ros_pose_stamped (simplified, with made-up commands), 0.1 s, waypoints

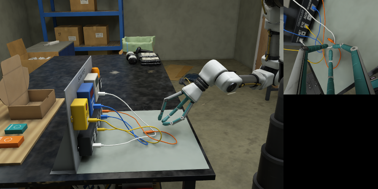R 452 -105 62, 69 12 -71, -70 -13 -70, 17, tips 0 -17 200, 12 7 200, -12 6 200. Camera 453 831 541, 9 -93 -36, -100 -9 -2
pose: {position: {x: 0.4515, y: -0.1054, z: 0.0623}, orientation: {x: -0.710, y: 0.594, z: -0.244, w: 0.290}}
gripper: {position: 0.0167}
thumb: {thumb_x: 0.0000, thumb_y: -0.0174, thumb_z: 0.1998}
index: {index_x: 0.0118, index_y: 0.0070, index_z: 0.1995}
middle: {middle_x: -0.0115, middle_y: 0.0065, middle_z: 0.1997}

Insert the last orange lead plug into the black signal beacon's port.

pose: {position: {x: 0.4669, y: -0.1066, z: 0.0489}, orientation: {x: -0.708, y: 0.596, z: -0.243, w: 0.290}}
thumb: {thumb_x: 0.0000, thumb_y: -0.0176, thumb_z: 0.1999}
index: {index_x: 0.0117, index_y: 0.0069, index_z: 0.1996}
middle: {middle_x: -0.0114, middle_y: 0.0066, middle_z: 0.1989}
